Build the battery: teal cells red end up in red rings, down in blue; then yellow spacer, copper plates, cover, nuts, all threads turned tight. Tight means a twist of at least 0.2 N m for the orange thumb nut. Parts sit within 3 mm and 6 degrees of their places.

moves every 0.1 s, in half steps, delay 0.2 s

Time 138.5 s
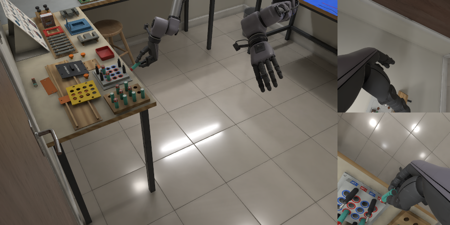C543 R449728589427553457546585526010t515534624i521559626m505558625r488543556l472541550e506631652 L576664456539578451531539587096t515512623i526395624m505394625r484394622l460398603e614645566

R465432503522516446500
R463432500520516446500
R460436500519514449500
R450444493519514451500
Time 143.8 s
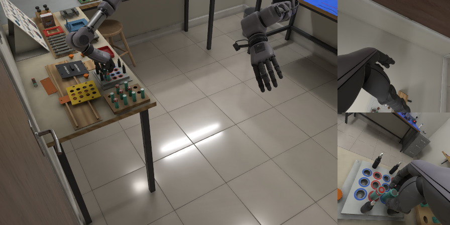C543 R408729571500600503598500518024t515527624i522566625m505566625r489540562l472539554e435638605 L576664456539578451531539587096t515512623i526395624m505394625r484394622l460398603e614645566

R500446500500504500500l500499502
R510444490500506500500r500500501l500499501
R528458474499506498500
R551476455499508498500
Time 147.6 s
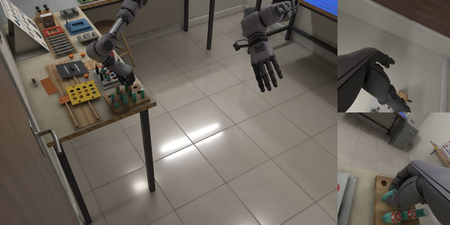C543 R438730544500600500600500503011t515534624i521559625m505560625r489540564l473538557e454646598 L576664456539578451531539587096t515512623i526395624m505394625r484394622l460398603e614645566

R499456498l500500498
R498440501r500500497l500500498
R495426504500498500500t502516495i499492497l500501498
R490420510t502518494i499491496m500491496r500501497l500501498
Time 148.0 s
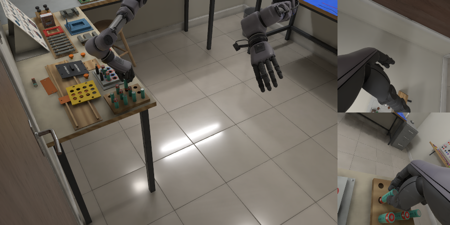C543 R438721543500600500600500503011t515534624i521558626m505560625r489540560l473538555e453646603 L576664456539578451531539587096t515512623i526395624m505394625r484394622l460398603e614645566

R471434529500498500500t502520493i499490496m500490495l500501498
R453456550499496498500r500501498l500501498
R438478568500496497500r500501498
R429492575m500490496r500501499l500501499
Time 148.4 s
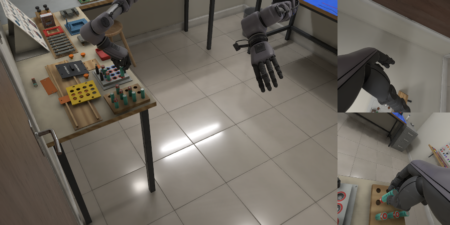C543 R434708548499600500600501505010t515534624i521558625m505560625r488541557l473539552e447644611 L576664456539578451531539587096t515512623i526395624m505394625r484394622l460398603e614645566

R427500576500498500500
R427502576500496500500
R427500576t502514496i499494498m500493497r500501499
R429502575500498500500
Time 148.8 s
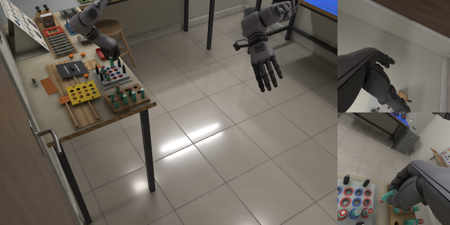C543 R419706564500600500600500507010t514534624i521558625m505560625r488542556l472540551e432634624 L576664456539578451531539587096t515512623i526395624m505394625r484394622l460398603e614645566

R435508570500496500500
R447518559
R463538537500498500500
R480554520501498502500
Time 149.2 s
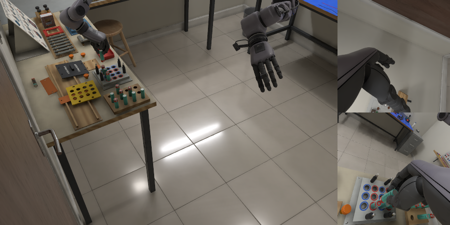C543 R402708581500600500600500510011t515534624i521558625m505560625r488543555l472540551e421622631 L576664456539578451531539587096t515512623i526395624m505394625r484394622l460398603e614645566

R495552506501498502500t502516494i499492497m500492496
R500534500t502518494i499491497m500491496
R500516500500498500500t503520493m500490496
Rt502516494i499492497m500491496
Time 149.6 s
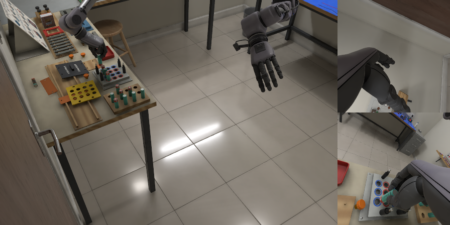C543 R400718584500600500599500511010t515534624i521558625m505560625r488543555l472540551e425628625 L576664456539578451531539587096t515512623i526395624m505394625r484394622l460398603e614645566

R502500499t502513496i499493498m500493497
R502500499501500502500
hold
hold
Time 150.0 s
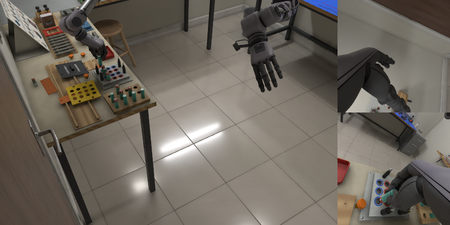C543 R400718584500600500599500511011t515534624i521558626m505560625r488543555l472540551e426629624 L576664456539578451531539587096t515512623i526395624m505394625r484394622l460398603e614645566

R498510501499500498500
R500522503
R503528500500500497500
R501528502
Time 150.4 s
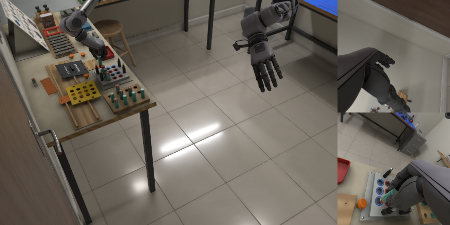C543 R400721585501600500599499511011t515534624i521558626m505560625r488543555l472540551e427630622 L576664456539578451531539587096t515512623i526395624m505394625r484394622l460398603e614645566

R500522500t502515495i499492497m500492496
R500516500t501514496i499493498
R500510500
Ri499493497m500493497
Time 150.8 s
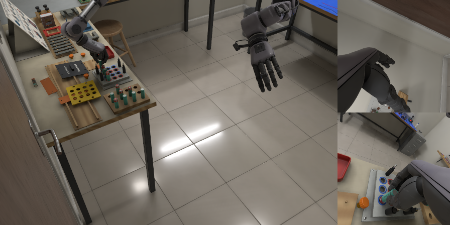C543 R400725585502600500599498511011t515534624i521558626m505560625r488543555l472540551e428632617 L576664456539578451531539587096t515512623i526395624m505394625r484394622l460398603e614645566

hold
hold
R500506500
R500512500
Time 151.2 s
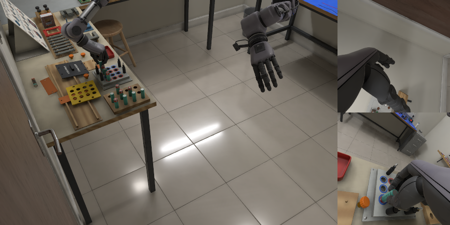C543 R400726585502600500599498511011t514533624i521558625m505560625r488543555l472540551e428633616 L576664456539578451531539587096t515512623i526395624m505394625r484394622l460398603e614645566

R502514499
R502512499
R500508500
hold
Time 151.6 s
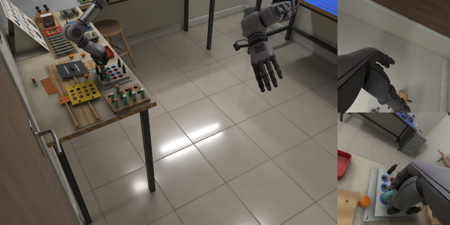C543 R400729585502600500599498511011t514533624i521558625m505560625r488543555l472540551e429634613 L576664456539578451531539587096t515512623i526395624m505394625r484394622l460398603e614645566

Rt502515495
Rt503517494i499492497m500491496
Rt502514496i500494498m500493497
Rt500504499i500498499m500498499
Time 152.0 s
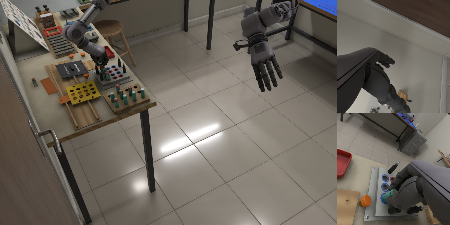C543 R400729585502600500599498511011t515534624i521558625m505560625r488543555l472540551e429634612 L575664456539578451531539587096t515512623i526395624m505394625r484394622l460398603e614645566

Rt500499500i500501500m500501500
hold
Rt500499500m500501500
Rt500499500i500501500m500501500
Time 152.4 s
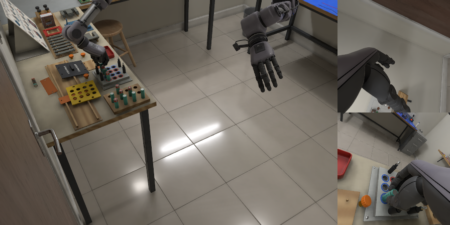C543 R400729585502600500599498511013t515532624i522559625m505561625r488543555l472540551e429634612 L575664456539578451531539587096t515512623i526395624m505394625r484394622l460398603e614645566

Rt500497500i500503500m500503500
Rt500496500i500504500m500504500
Rt500497500m500503500r500500501
Rt500499500i500503500m500501500r500498505l500499504
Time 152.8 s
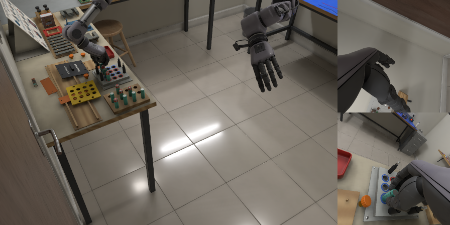C543 R400729585502600500599498511018t515530625i522561625m505563625r488543555l472540551e429634612 L576664456539578451531539587096t515512623i526395624m505394625r484394622l460398603e614645566

R500498500r500499505l501498505
R500486500t500501500r500499505l501498506
R498472501r500499505l500499504
R498452501500504500500r500499505l500500503
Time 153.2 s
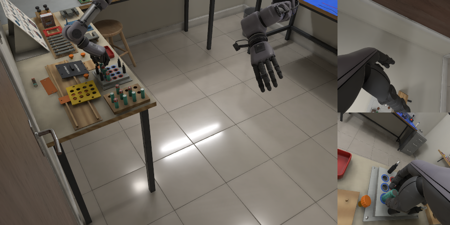C543 R400728584502600500599498511022t515528625i522565625m505565625r488542560l473538556e429634614 L576664456539578451531539587096t515512623i526395624m505394625r484394622l460398603e614645566

R504442495499508498500r500499504l500500502
R519450479499510498500
R537466455500512500500
R556486434500514500500
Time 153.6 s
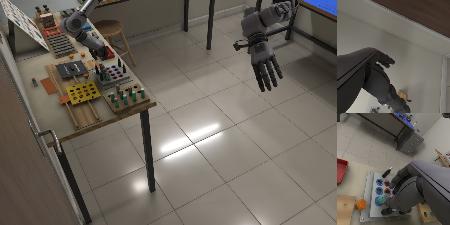C543 R401719584501600500600499508022t515529625i522565625m505565625r489540565l473538559e426630623 L575664456539578451531539587096t515512623i526395624m505394625r484394622l460398603e614645566

R566496418500514500500
R568500414500514500500
R568500414500516500500
R570500413500516500500
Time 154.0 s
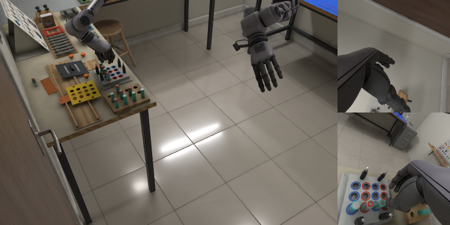C543 R415715566501600500600499496022t515529625i522565625m505565625r489540566l473537559e432634622 L576664456539578451531539587096t515512623i526395624m505394625r484394622l460398603e614645566

R570500416498516501500
R568500414498516501500
R570500413500514500500
R570500413500514500500
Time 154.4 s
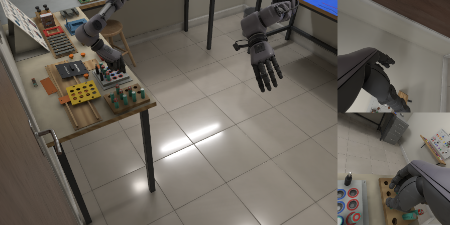C543 R428715550500600500599500485021t515529625i522565625m505565625r489540566l473537559e441640616 L575664456539578451531539587096t515512623i526395624m505394625r484394622l460398603e614645567

R568500417500514500500
R561506425500514500500
R549512439498512501500
R530520463498510501500
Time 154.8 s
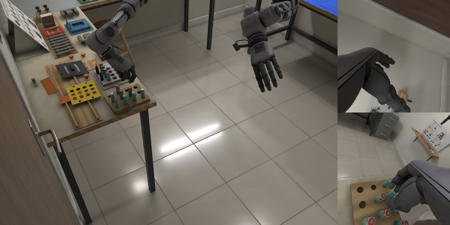C543 R445716529500600500596500473021t515529625i522565625m505565625r489540566l473537559e457647599 L576664456539578451531539587096t515512623i526395624m505394625r484394622l460398603e614645567

R512524486500506500500
R502516499500504500500
hold
hold
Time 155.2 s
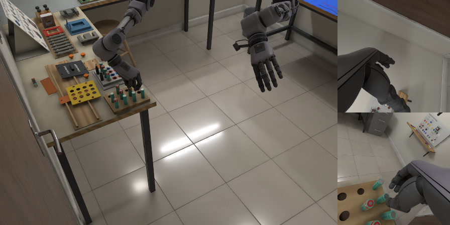C543 R449720524500600500595500469021t515529625i522565625m505565625r489540566l473537559e461648595 L575664456539578451531539587096t515512623i526395624m505394625r484394622l460398603e614645566

hold
R500510497t500499500i500501500m500501500
R502522499t500497500i500503500m500503500
R502530499
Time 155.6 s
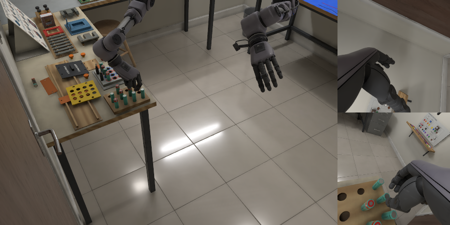C543 R449720524500600500595500468022t515529625i522565625m505565625r489540566l473537559e461648595 L576664456539578451531539587096t515512623i526395624m505394625r484394622l460398603e614645566

R501534502
R500530500
R500522500
R500512500
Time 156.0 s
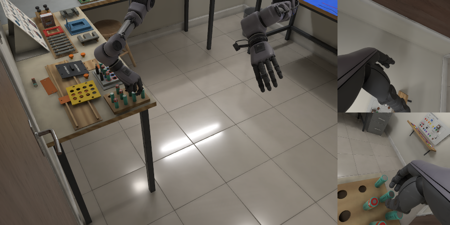C543 R449727524500600500595500468027t515526625i522568625m505568625r489540566l473537559e462647592 L576664456539578451531539587096t515512623i526395624m505394625r484394622l460398603e614645566

hold
hold
hold
Rt500505500i500497500m500496500
Rt500507500i500495500m500495500
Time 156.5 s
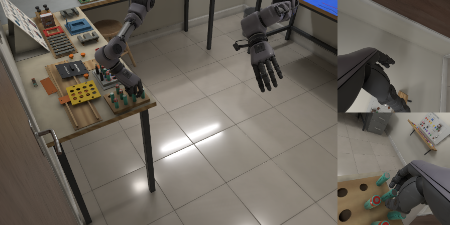C543 R449729524500600500595500468027t515526625i522568625m505568625r489540566l473537559e462647590 L576664456539578451531539587096t515512623i526395624m505394625r484394622l460398603e614645566

Rm500495500
Rt500505500i500495500m500495500
Rt500505500i500495500m500495500
Rt500505500i500495500m500494500
Rt501504499i500498500m500498499
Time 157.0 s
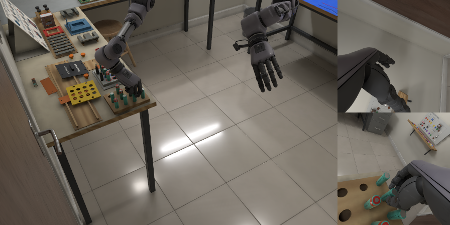C543 R449729524500600500595500468015t515533625i522562625m505562626r489540566l473537559e462647590 L576664456539578451531539587096t515512623i526395624m505394625r484394622l460398603e614645566

Rt502512496i500495498m500495497r500500498l500500499
Rt502519493i499492497m500492496r500500497l500500497
Rt502521492i499490496m500491496
R500494500i499489496m500490495r500500497
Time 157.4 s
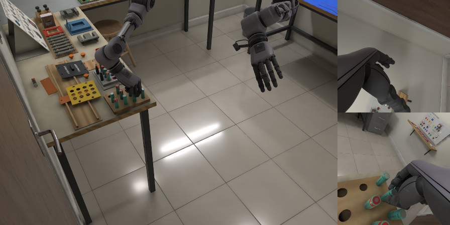C543 R449729524500600500595500468012t515534625i522561626m505560626r489540565l473537559e462647590 L576664456539578451531539587096t515512623i526395624m505394625r484394622l460398603e614645566

R500482500r500500497l500500498
R500466500l500500498
R500450500m500490496r500500497l500500498
R498434501500498500500l500501498
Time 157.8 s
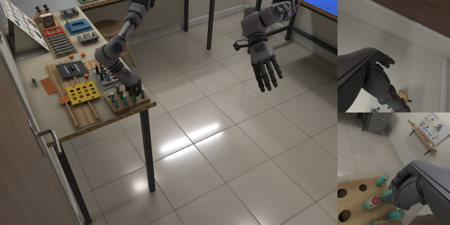C543 R449728524500600500595500468010t515535624i522561625m505560625r489540561l473537556e462647591 L576664456539578451531539587096t515512623i526395624m505394625r484394622l460398603e614645566

R495422506
R485428521500498500500r500501498l500501498
R471448544
R456468565502496499500
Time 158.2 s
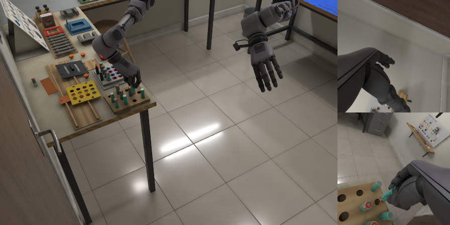C543 R448712525500600499595500469010t515535624i522561625m505560625r489540558l473538553e460648600 L576664456539578451531539587096t515512623i526395624m505394625r484394622l460398603e614645566

R448486578r500501499l500501499
R443496584
R441500588499498498500
R443502587499496498500
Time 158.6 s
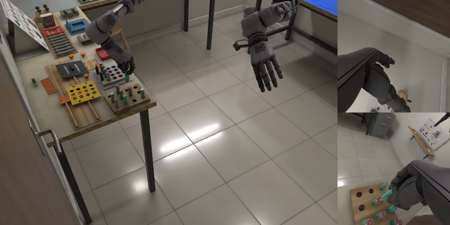C543 R440706537500600500596500471010t515535624i522561625m505560625r488542557l473539552e450645612 L576664456539578451531539587096t515512623i526395624m505394625r484394622l460398603e614645566

R442500586
R441500588500498500500
R443500587
R443502587500498500500
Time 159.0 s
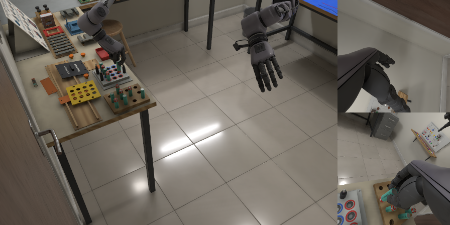C543 R426706559500600500596500473010t515535624i522561625m505560625r488542556l472540552e431630633 L576664456539578451531539587096t515512623i526395624m505394625r484394622l460398603e614645566

R443500584500496500500
R445504580
R450512574502498499500
R462530556502498499500
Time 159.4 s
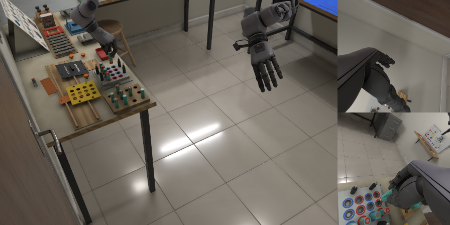C543 R415706575500600499597500474010t515535624i522561625m505560625r488542556l472540552e421617641 L576664456539578451531539587096t515512623i526395624m505394625r484394622l460398603e614645566

R477550532501498502500
R492554513501498502500
R500542503500498500500
R500524500
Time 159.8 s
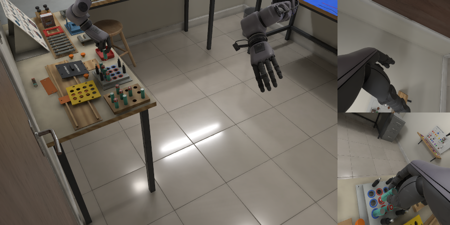C543 R407712588500600500597500476010t515535624i522561625m505560625r488542556l472540552e420615641 L575664456539578451531539587096t515512623i526395624m505394625r484394622l460398603e614645566

R500510500
hold
hold
hold
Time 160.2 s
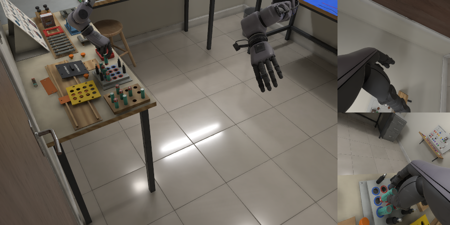C543 R407718588500600500597500477010t515535624i522561625m505560625r488542556l472540552e424621638 L576664456539578451531539587096t515512623i526395624m505394625r484394622l460398603e614645566

R500510500
R501522502500500497500
R503528500
R502526499
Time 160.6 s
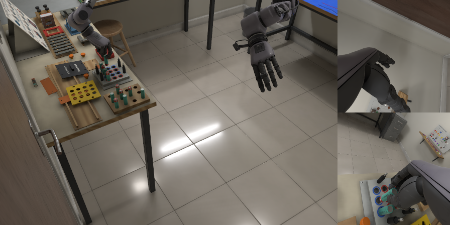C543 R407720588500600500597500477010t515535624i522561625m505560625r488542556l472540552e424622638 L575664456539578451531539587096t515512623i526395624m505394625r484394622l460398603e614645566

R500524500
R502518499
R500510500
hold
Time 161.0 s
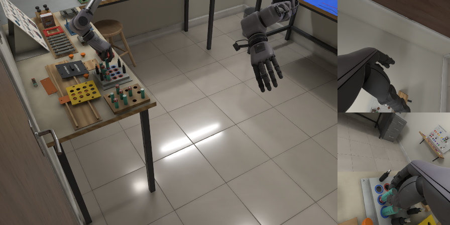C543 R407726588502600500597498477010t515535624i522561625m505560625r488542556l472540552e427627633 L576664456539578451531539587096t515512623i526395624m505394625r484394622l460398603e614645566

hold
hold
R500504500
R500510500
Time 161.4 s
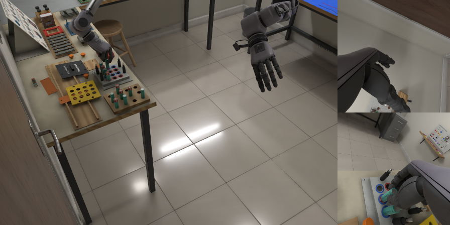C543 R407726588501600500597499477010t515535624i522561625m505560625r488542556l472540552e428628632 L576664456539578451531539587096t515512623i526395624m505394625r484394622l460398603e614645566

R499514498
R500514500
R500508500
hold
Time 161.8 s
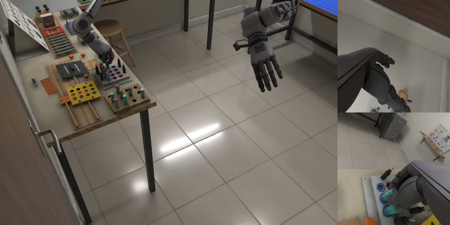C543 R407729588501600500597499477010t515535624i522561625m505560625r488542556l472540552e429629630 L576664456539578451531539587096t515512623i526395624m505394625r484394622l460398603e614645566

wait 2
Rt501510497i500494498m500495498
Rt499500500i500499500m500499500
Rt500499500i500501500m500501500
Ri500501500
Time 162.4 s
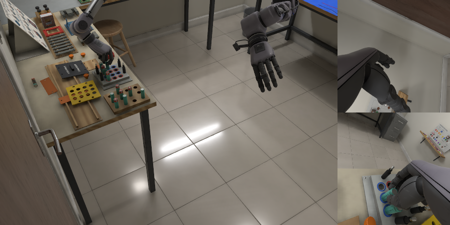C543 R407729588501600500597499477011t515535624i522561625m505559625r488542556l472540552e429630629 L575664456539578451531539587096t515512623i526395624m505394625r484394622l460398603e614645566

Rt500500499i500501500m500501500
Ri500501500m500502500
Rt500497500i500504500m500505500
Rt500496500i500504500
Rm500502500
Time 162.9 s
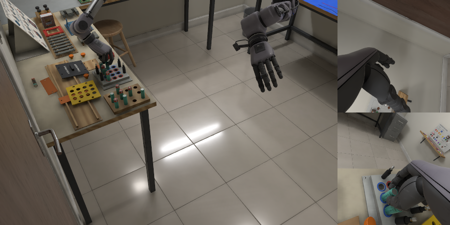C543 R407729588501600500597499477015t514532624i522563626m505561626r488542556l472540552e429630629 L576664456539578451531539587096t515512623i526395624m505394625r484394622l460398603e614645566

Ri500499500r500499504l500499503
R500494500t501500500i500499500r500499505l500499504
R500484500r500499505l500498505
R498468501r500499505l500499505
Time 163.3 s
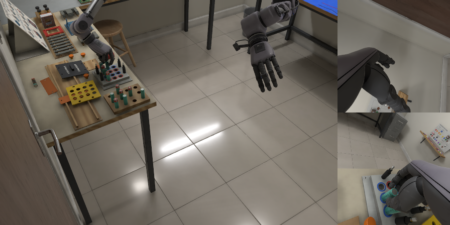C543 R407729588501600500597499477022t514529624i522566626m505565626r488542557l472539552e429630629 L576664456539578451531539587096t515512623i526395624m505394625r484394622l460398603e614645566

R498450501r500499505
R502444493500498500500
R511454477l500500501
R520472453499496498500
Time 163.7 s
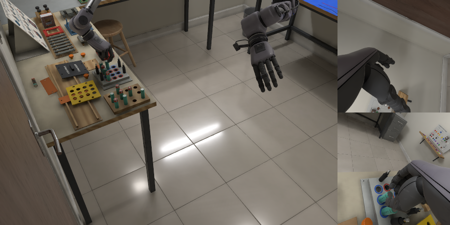C543 R407721588501600500597499477021t515529624i522565626m505565625r489540565l473538559e425623637 L576664456539578451531539587096t515512623i526395624m505394625r484394622l460398603e614645566

R529488429500496500500
R537496413500496500500
R539498409
R538500410500496500500
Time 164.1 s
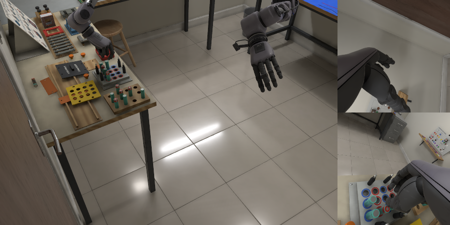C543 R411716579501600500598499479021t515529624i522565626m505565625r489540566l473538559e426625635 L575664456539578451531539587096t515512623i526395624m505394625r484394622l460398603e614645566

R538500407
R538500407500496503500
R537500408500496503500
R537504415
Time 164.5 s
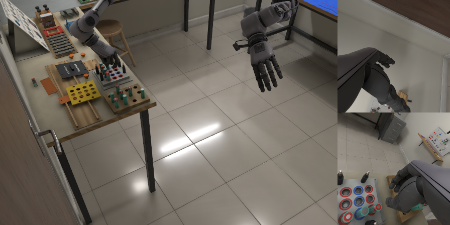C543 R419715559501600500598499482021t515529624i522565626m505565625r489540566l473538559e435636621 L576664456539578451531539587096t515512623i526395624m505394625r484394622l460398603e614645567

R530512430500498500500
R518518454500496500500
R509522478
R502518493
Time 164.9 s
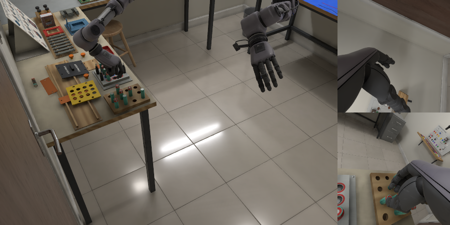C543 R427717539501600500599499484021t515529624i522565626m505565625r489540566l473538559e445643601 L576664456539578451531539587096t515512623i526395624m505394625r484394622l460398603e614645567

R500510500
hold
hold
hold
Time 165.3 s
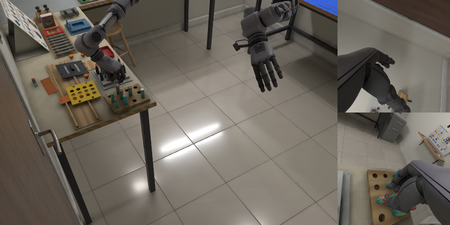C543 R428720538500600500599500485021t515529624i522565626m505565625r489540566l473538559e445643598 L576664456539578451531539587096t515512623i526395624m505394625r484394622l460398603e614645566

R501510502t500497500i500503500m500503500
R501522502
R502530499
R502532499
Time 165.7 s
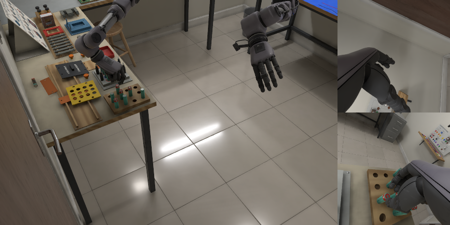C543 R428723538500600500599500485025t515527624i522567626m505567625r489540566l473538559e446643597 L576664456539578451531539587096t515512623i526395624m505394625r484394622l460398603e614645566

R500530500
R500524500
R500512500
hold
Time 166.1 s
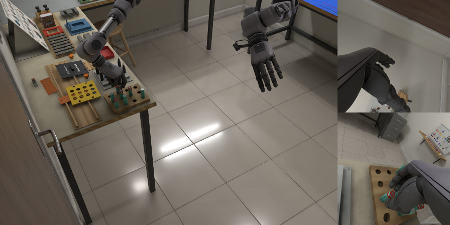C543 R428728538500600500599500485027t515526624i522568626m505568626r489540566l473538559e447643593 L576664456539578451531539587096t515512623i526395624m505394625r484394622l460398603e614645566

hold
Rt500502500i500497500m500498500
Rt500505500i499494500m500494500
hold
Rt500504500i499494500m500494500
